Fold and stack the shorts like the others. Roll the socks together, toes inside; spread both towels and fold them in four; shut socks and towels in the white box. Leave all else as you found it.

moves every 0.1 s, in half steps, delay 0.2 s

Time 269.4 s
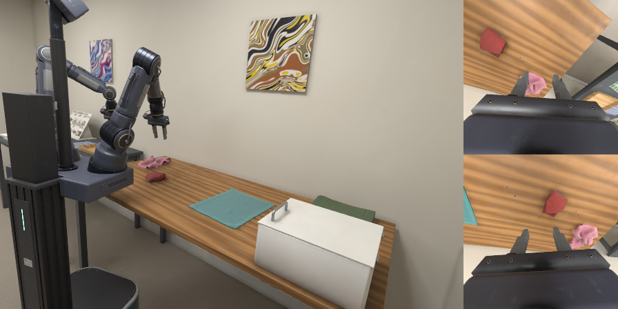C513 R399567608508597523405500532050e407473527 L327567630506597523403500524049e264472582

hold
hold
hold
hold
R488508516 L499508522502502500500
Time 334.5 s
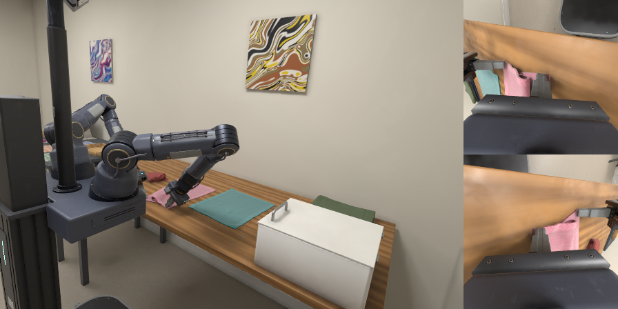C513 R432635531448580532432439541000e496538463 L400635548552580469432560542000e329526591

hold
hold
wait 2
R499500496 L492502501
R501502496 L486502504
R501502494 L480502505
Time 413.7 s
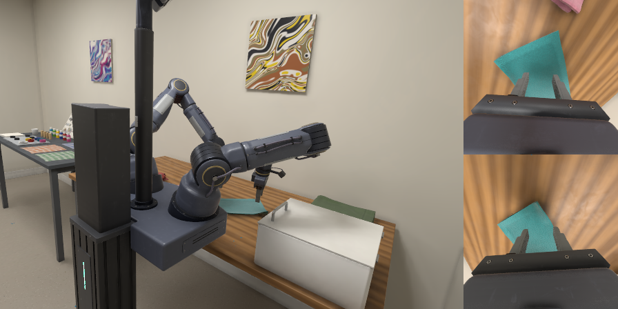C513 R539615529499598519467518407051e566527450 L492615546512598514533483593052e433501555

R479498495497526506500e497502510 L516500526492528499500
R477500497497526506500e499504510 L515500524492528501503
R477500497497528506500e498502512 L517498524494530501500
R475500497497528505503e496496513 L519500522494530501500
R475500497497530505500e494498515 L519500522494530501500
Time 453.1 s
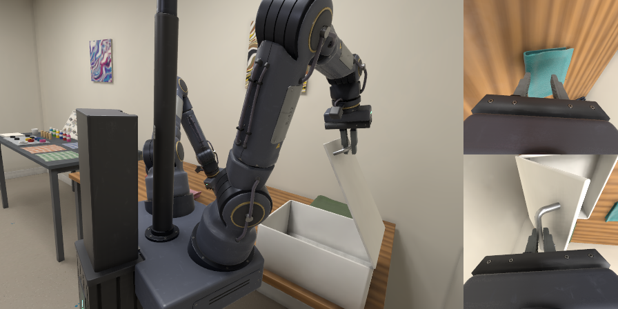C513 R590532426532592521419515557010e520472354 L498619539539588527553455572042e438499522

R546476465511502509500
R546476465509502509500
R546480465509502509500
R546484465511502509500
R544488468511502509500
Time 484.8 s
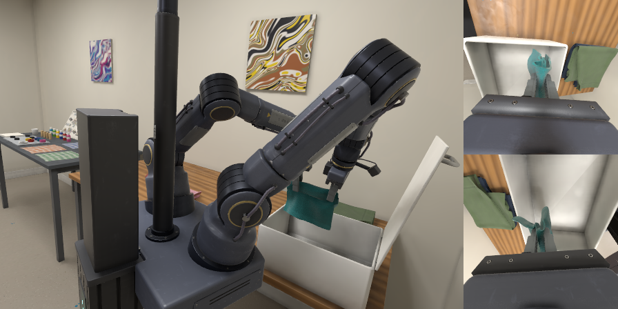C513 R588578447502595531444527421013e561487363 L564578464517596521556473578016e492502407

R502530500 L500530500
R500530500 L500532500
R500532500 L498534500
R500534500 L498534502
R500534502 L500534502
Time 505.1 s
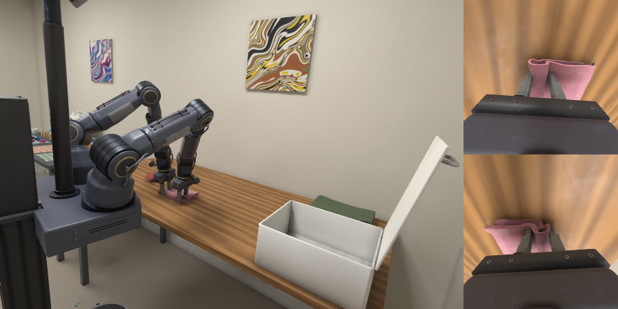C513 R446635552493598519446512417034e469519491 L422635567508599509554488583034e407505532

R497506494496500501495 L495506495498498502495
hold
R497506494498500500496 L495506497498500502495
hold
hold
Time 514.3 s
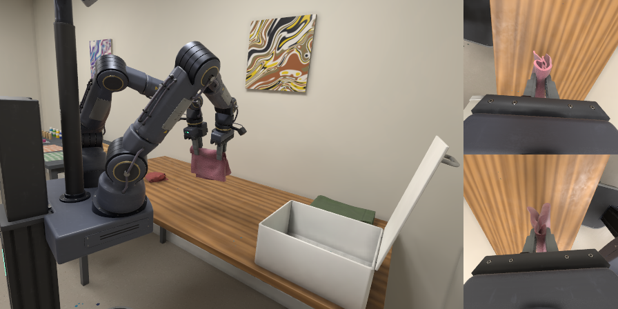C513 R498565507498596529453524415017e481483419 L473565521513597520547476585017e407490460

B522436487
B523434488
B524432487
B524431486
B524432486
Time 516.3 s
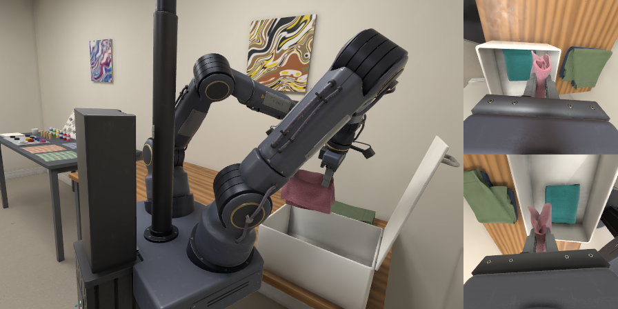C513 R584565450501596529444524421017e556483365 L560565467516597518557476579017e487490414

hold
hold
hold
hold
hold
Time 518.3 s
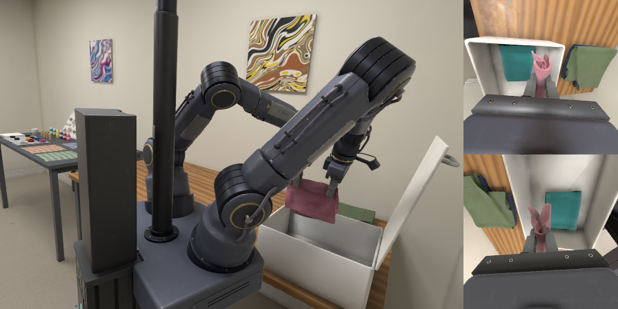C513 R588575448502596529444525421017e560486365 L565575465516597520556475579017e492495413

R504532501 L503534504
R503534504502502498500 L501534504502500498500
R503536504 L501536504
R503536504502500498500 L501536506502500498500
R503538506 L501538508
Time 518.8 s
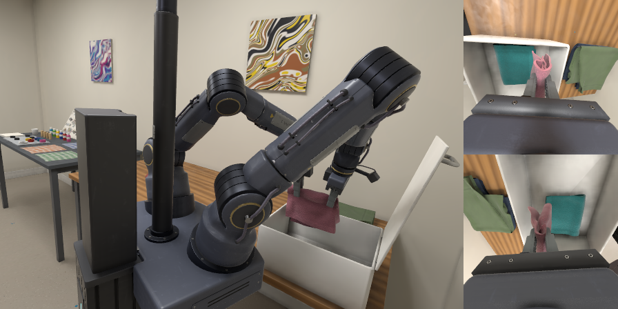C513 R590584449503595530444526421017e564489368 L566584466517596520556473579017e496499412

R503536506502500498500 L501536508502500500500
R503534508504500497500 L503534510504500497500
R505532509 L503534510504500497500
R506532511504500497500 L504532512504500497500
R506530511504502497500 L503532510504500497500
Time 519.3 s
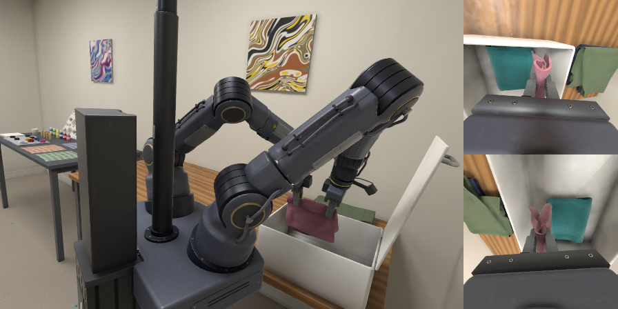C513 R591594451503595532445528421017e569493371 L568593468518596522555471578017e500504412

R501530506505502495500 L501530506506500497500
R498530500505500495500 L496530503505500495500
R495528497505500495500 L496528499505500495500e506510497
R495524497 L494526497e504508497
R493520493502500498500 L491522495
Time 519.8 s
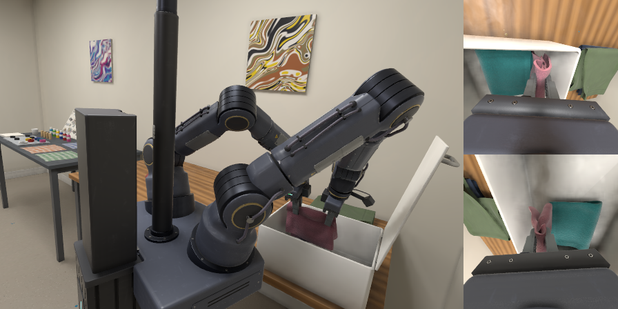C513 R592602452506593536446533423017e572496374 L569602469521594526554467577017e503508411

R490518489 L488518489
R488514484 L486514484
R485512480 L483512482
R483510478 L483510480
R485506480 L483506482
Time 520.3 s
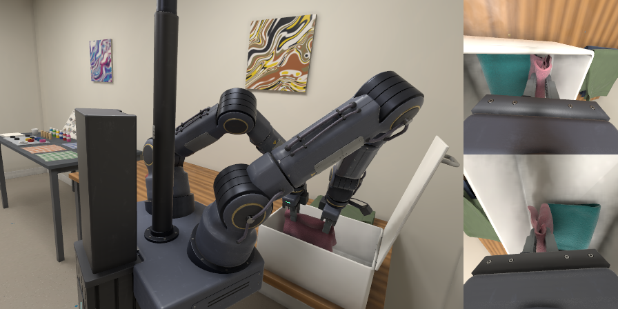C513 R590607449507593537446534423017e572497374 L566607466521594527554466577017e502509409

R490502489 L488502489
hold
L498500500502500500500
hold
L496498501
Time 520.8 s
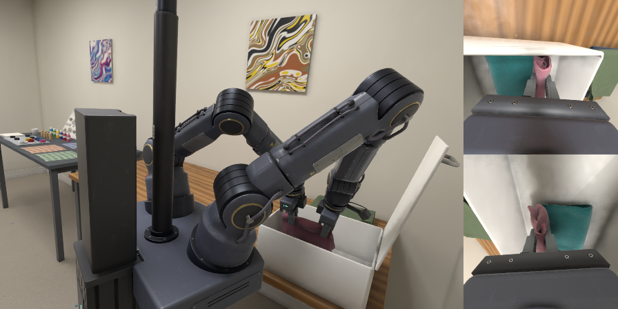C513 R588608446506593536446534423017e572496374 L565608463521594527554466577017e501510407

hold
hold
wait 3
R495502495 L493502495498500500500
R490508487498500500500 L490508489
R488510484496500503500 L486512486496500503500
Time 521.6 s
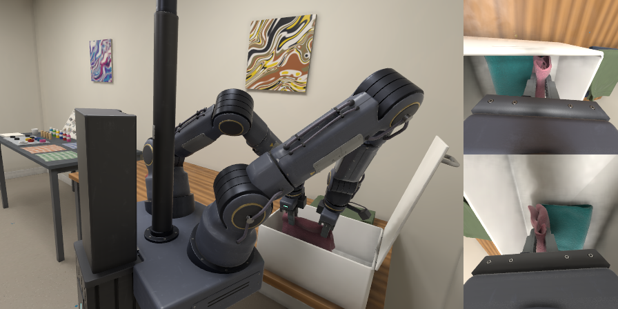C513 R588608446506593536446534423017e572496373 L564608463521594527554466577017e500510406

R486512484494500503500 L484514484497500505500
R485516482494500503500 L483516482495500505500
R485518480495500505500 L483518482493500505500
R483520480493502505500 L483518482493500505500
R483520482491500505500 L483520482493500505500
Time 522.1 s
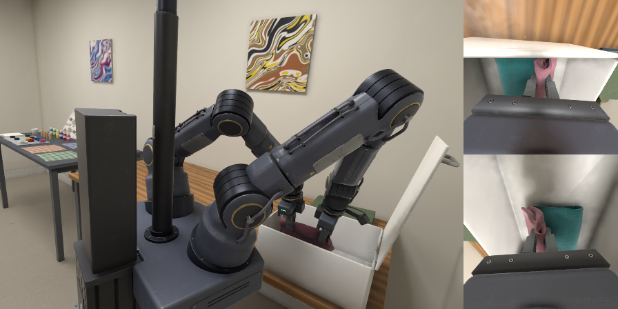C513 R585612441503595532445529422017e572497374 L561612458518596522555471578017e500510406

R485520482489500506500 L483522482491502505500
R487522482489500508500 L486522484489502506500
R488524486491500505500 L488522486491500507500
R488524486491500505500 L488522486493500507500
R488520488493500505500 L488522488493500505500
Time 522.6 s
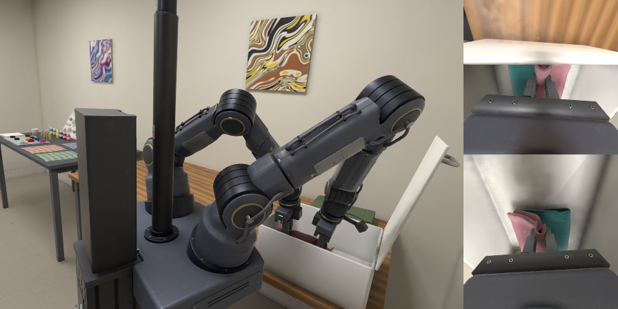C513 R582618437498597525443519420017e575499376 L558618454513598515557481580017e503510409

R490520489493500505500 L488520489492500503500
R493520491494500503500 L491520493494500503500
R493516493496500503500 L493516495496500503500
L494508497496500503500
hold
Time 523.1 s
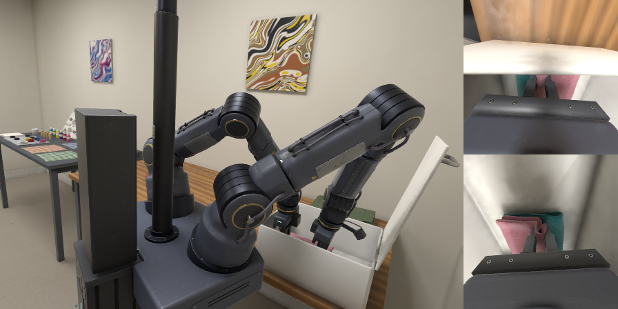C513 R580624435494598520443513419017e577503378 L556624451509599510557487581017e505512410

hold
hold
R498498500498500500515 L498498500500500500515
R498496500498500500526 L498496500500500500526
R498494500498500500500 L498494502
R498494500498500500536 L498494502500500500528
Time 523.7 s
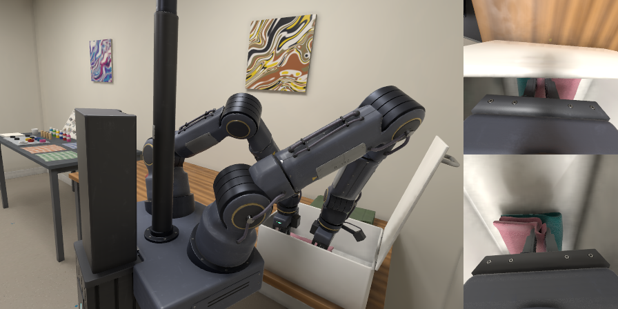C513 R580624434494598519443512419017e577503378 L556624451509599509557488581025e506512411

L498494500498500500500
R498496502498500500532 L498496500498500500511
R498494502 L498496500
L498496500
hold
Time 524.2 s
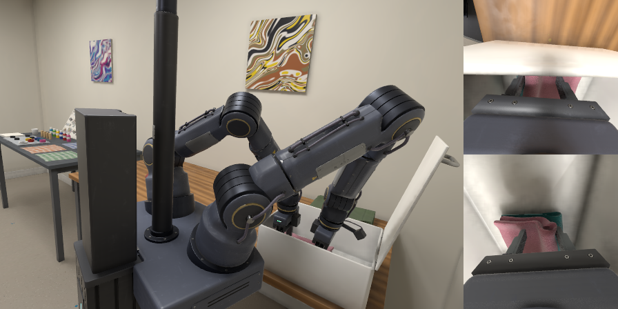C513 R580623434493598518443511419064e577503378 L556623451508599508557489581064e506511412

R498496500 L498494500
R498484502 L501484504
R501470504 L501472506
R501458508 L503460508
R503452510 L503452508500500502500
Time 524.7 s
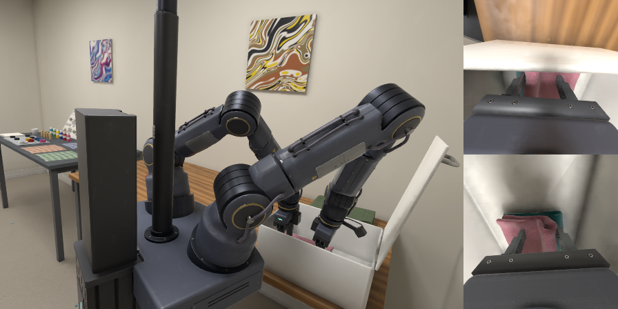C513 R580620435493598518443511419064e576501377 L557620452508599508557489581064e505510412

R505446509 L503444510e487472510
R506444511 L504444512e485472510
R506438513 L504440514
R504440514 L504440514
R504438514 L504438514
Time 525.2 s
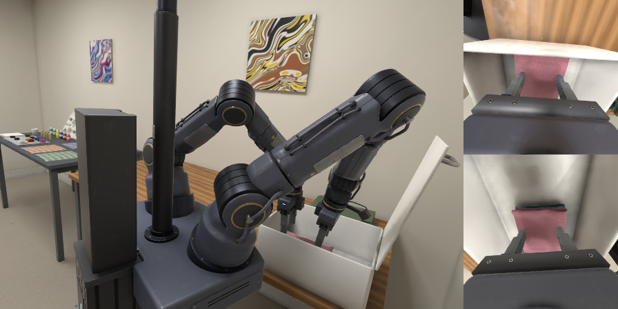C513 R582606438494598518443511419064e571495372 L558607454507599508557489581064e501503413

R502442514 L504442514
R502446514 L504446514
R502450514 L502450514
R502456514 L502456512
R501464510 L499464510
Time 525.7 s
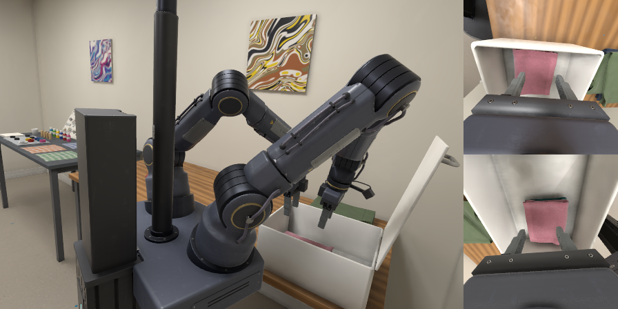C513 R583592441493598518443511419064e566490370 L560592458507599508557489581064e497498415

R499480504 L499480506
R498490502
hold
hold
R496486499500506502500 L486492516
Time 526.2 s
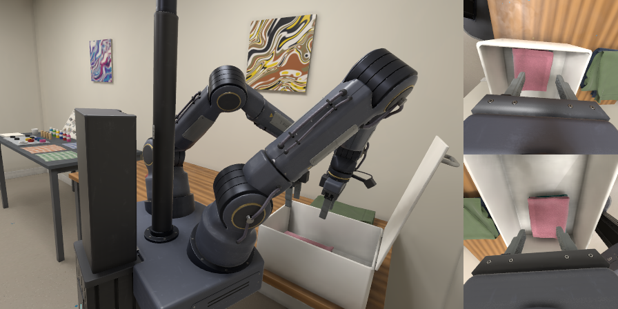C513 R584587442493598518443511419064e564489369 L560587459507599508557489581064e496496416

R495474497503512504497 L472484532498502500503
R495462497503518504500 L464476543
R495460497503518504500 L460476546498504500506
R495456497503520504500 L457476550
R497452494503522506496 L453478557500504502509
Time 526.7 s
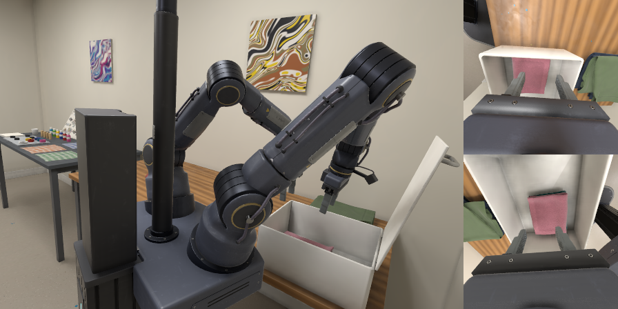C513 R583581442493598520434510425061e560486367 L554584467507600507559490580064e493491420

R495450493503522506500 L452482559
R495446493505524505500 L449488566500504502500e490472544
R495444493505526505500 L445494568
R497442490505528505495 L442498575498504500506
R496442488503528506500 L440500577498504502500
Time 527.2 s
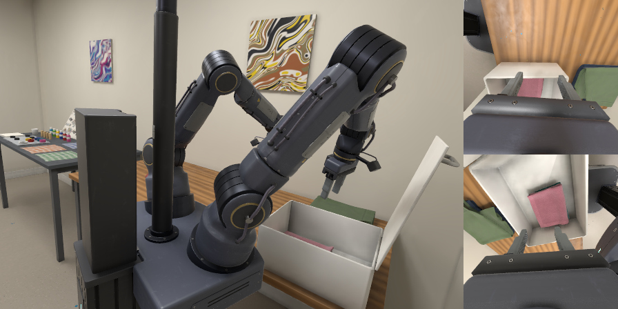C513 R583567440493597525419509442057e552480362 L542580483506600506561491578073e490484430

R496440488503528508500 L439498581498504502503
R496438488505528507500 L437498582500504502500e506494546
R498438486505530507495 L437498583500504502503e509496547
R498438482505532507500 L435500586500504502500e506494558
R498436482505532507497 L434500588498504500504e505496564
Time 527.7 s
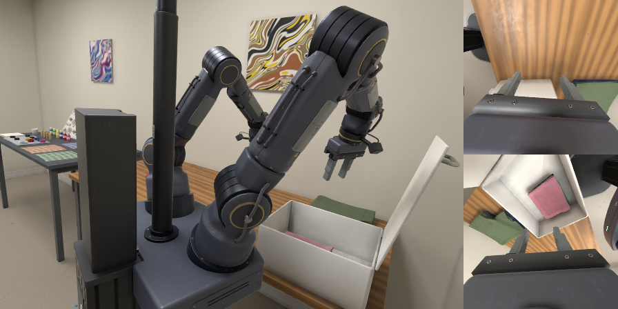C513 R583552437495595531407506465047e541476358 L527580504505600505564493576085e490481443

R499436482505532507500 L434500588498506500500e507502562
R501438480505530507500 L435498586500506502503e516510556
R503438477505530507500 L437498582500504502500e514510559
R502436473505532507495 L435498582500504502503
R504440473505530507500 L434504578498504502500
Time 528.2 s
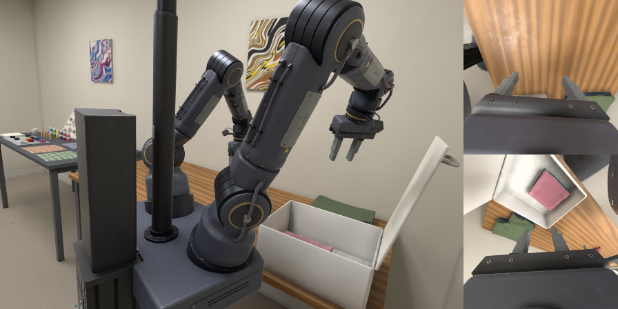C513 R584536432498593537400500493044e530473355 L511580527504600503568495573092e493481460

R504440473505530507497 L434510578498504502503
R506442473503530506500 L439518573500504502500e504520570
R508442471503530506500 L439526573500504502503
R508444471505528507500 L441534569500504500500
R508448471505528507496 L443536567500504500503
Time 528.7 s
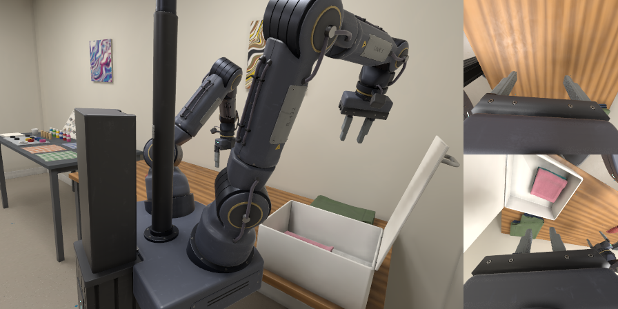C513 R585521425503592540402494520036e522471353 L495584547502600502571498571101e493485479

R506450471505526505500 L446540562500504502500
R508452471503526506500 L449542558500504502500
R508456471503524506500 L453542553500504500500
R508458473503522506496 L453542551500504500505
R506460473505520503500 L456540547
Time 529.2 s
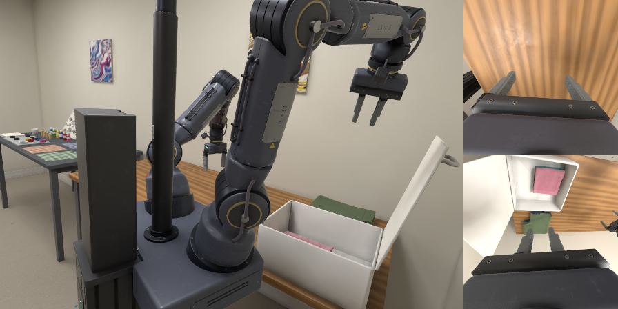C513 R588508417508590542410488542032e518471353 L482594563501600501573499568104e491493498

R507464475503520504500 L459538542500502502500
R505468477503518504500 L466534535
R505474481503514504500 L470530530500502500500
R504484487502508502500 L482516519
hold
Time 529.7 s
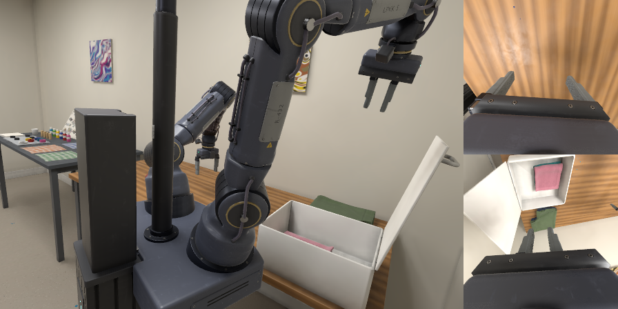C513 R590499412512589543419483556028e516471353 L472604574500600500575500566109e488502510

L500498498
hold
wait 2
L500498498
hold
L500498498
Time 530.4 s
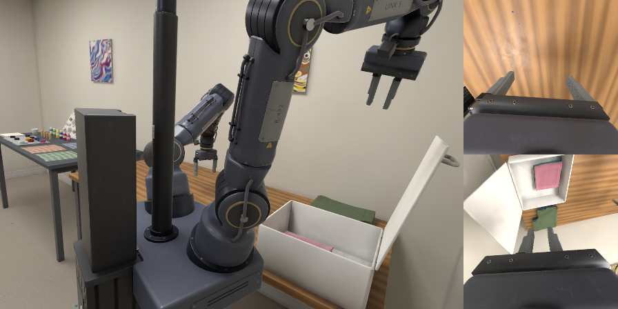C513 R590499411512589544420483557028e516471353 L471605575500600500575500566109e488503511

L500498498
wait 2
B500503501
B499511504
B499523508
B498536513
B497547517
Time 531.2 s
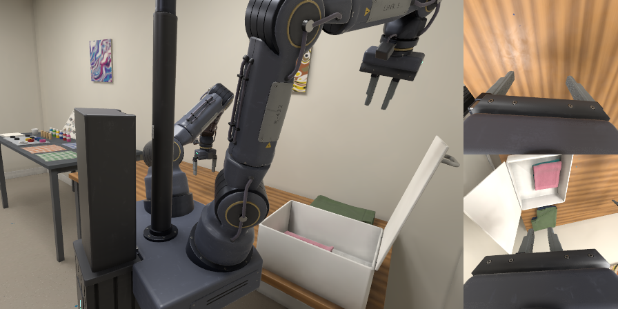C513 R588499415511589544419482556028e514471356 L467604577500600500574500567109e484503515

B496556520
B496562523
B496565524
B495567525
B495567525
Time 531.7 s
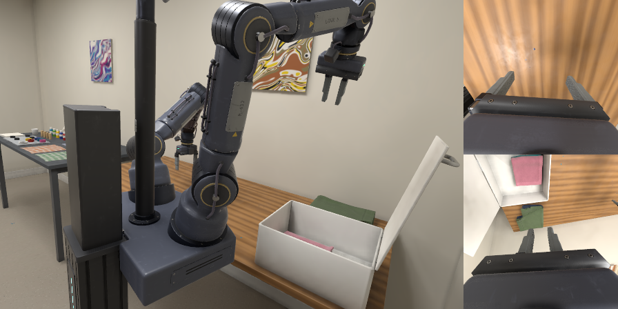C513 R567499446508589544415483550028e498471381 L434605599500600500569500572109e456503537

B495563523
B496558521
B497550518
B498540515
R503500494 B498528511
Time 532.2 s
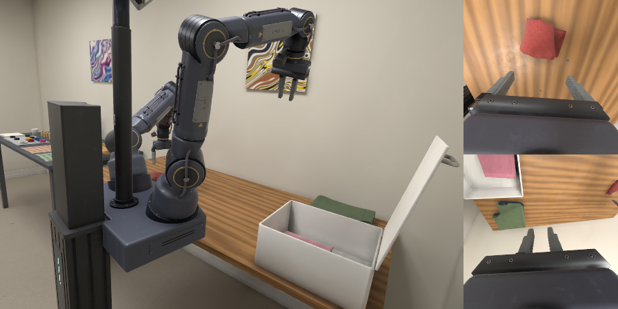C513 R541498477505589545411483543028e478471407 L397605619501600500563500578109e424503559

B499514506
hold
hold
hold
hold
